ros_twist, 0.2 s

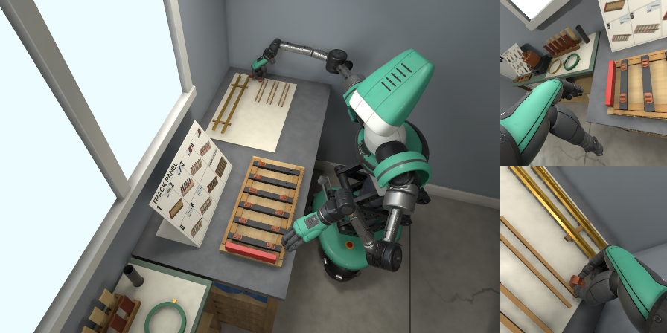R 483 -694 829, -12 1 -99, 98 -17 -12, 6, tips 15 31 124, 16 59 126, 6 44 74, -10 40 66, -21 39 59. L 515 386 1026, 1 -1 -100, -99 -17 -1, 96, tips 15 12 123, 21 -106 124, 4 -106 125, -13 -107 122, -28 -104 102. Base. Camera 743 841 2046, -8 -60 -80, -99 13 0

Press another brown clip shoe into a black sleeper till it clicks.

right_twist: {linear: {x: 0.000, y: 0.000, z: 0.004}, angular: {x: 0.00, y: 0.00, z: 0.00}}
right_gripper: {position: 0.000}
right_thumb: {thumb_x: 0.000, thumb_y: 0.007, thumb_z: 0.000}
right_index: {index_x: 0.001, index_y: -0.008, index_z: 0.000}
right_middle: {middle_x: 0.000, middle_y: 0.000, middle_z: 0.000}
right_ring: {ring_x: 0.000, ring_y: 0.000, ring_z: 0.000}
right_little: {little_x: 0.000, little_y: 0.000, little_z: 0.000}
left_twist: {linear: {x: 0.000, y: 0.000, z: 0.000}, angular: {x: 0.00, y: 0.00, z: 0.00}}
left_gripper: {position: 0.096}
left_thumb: {thumb_x: 0.000, thumb_y: 0.000, thumb_z: 0.000}
left_index: {index_x: 0.000, index_y: 0.000, index_z: 0.000}
left_middle: {middle_x: 0.000, middle_y: 0.000, middle_z: 0.000}
left_ring: {ring_x: 0.000, ring_y: 0.000, ring_z: 0.000}
left_little: {little_x: 0.000, little_y: 0.000, little_z: 0.000}
cmd_vel: {linear: {x: 0.000, y: 0.000}, angular: {z: 0.00}}
